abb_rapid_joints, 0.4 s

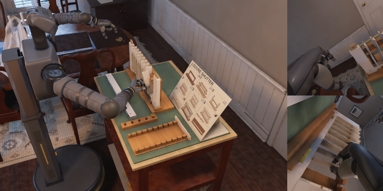R joints 81 55 -116 112 -54 -34 50, 601 -151 145, 99 -3 -17, 4 100 4, 0, tips 15 38 124, 16 55 125, 7 45 63, -10 43 56, -22 41 51. L joints 91 74 -72 131 53 -76 62, 517 284 326, 35 2 -94, -94 -5 -35, 43, tips 15 -7 124, 15 -86 125, 6 -43 74, -10 -40 66, -22 -39 59. Torso joints 732. Base. Camera 47 -1435 1191, 30 72 -63, 92 -39 -1
T_ROB_R: MoveAbsJ [80.6,54.8,-115.6,112.3,-53.5,-34.4,50.3], vmax, fine, tool0;
T_ROB_R: g_MoveTo 0.0;
T_ROB_R: Set_thumb [15.2,38.2,123.5];
T_ROB_R: Set_index [16.2,54.6,125.3];
T_ROB_R: Set_middle [6.6,45.2,62.7];
T_ROB_R: Set_ring [-10.4,43.1,55.9];
T_ROB_R: Set_little [-21.9,41.5,51.0];
T_ROB_L: MoveAbsJ [91.1,73.8,-71.5,130.9,53.3,-75.7,62.1], vmax, fine, tool0;
T_ROB_L: g_MoveTo 42.8;
T_ROB_L: Set_thumb [15.1,-7.1,124.4];
T_ROB_L: Set_index [15.1,-86.4,125.5];
T_ROB_L: Set_middle [6.0,-43.4,74.2];
T_ROB_L: Set_ring [-9.9,-39.9,65.8];
T_ROB_L: Set_little [-21.7,-39.4,59.4];
Set_torso [731.6];
Set_base [0.0,0.0,0.0];

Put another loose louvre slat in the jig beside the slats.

T_ROB_R: MoveAbsJ [88.1,52.6,-118.2,111.8,-32.9,-29.2,44.0], vmax, fine, tool0;
T_ROB_R: Set_thumb [17.0,50.9,118.8];
T_ROB_R: Set_index [18.1,41.0,120.0];
T_ROB_R: Set_middle [6.6,45.1,62.5];
T_ROB_R: Set_ring [-10.8,42.7,55.5];
T_ROB_R: Set_little [-21.5,41.4,50.9];
T_ROB_L: MoveAbsJ [91.2,73.7,-71.5,131.0,53.3,-75.7,62.1], vmax, fine, tool0;
T_ROB_L: g_MoveTo 43.1;
T_ROB_L: Set_thumb [15.1,-7.2,124.4];
T_ROB_L: Set_index [14.6,-86.2,125.5];
T_ROB_L: Set_middle [6.0,-43.5,73.8];
T_ROB_L: Set_ring [-9.9,-39.9,65.9];
T_ROB_L: Set_little [-21.5,-39.4,59.4];
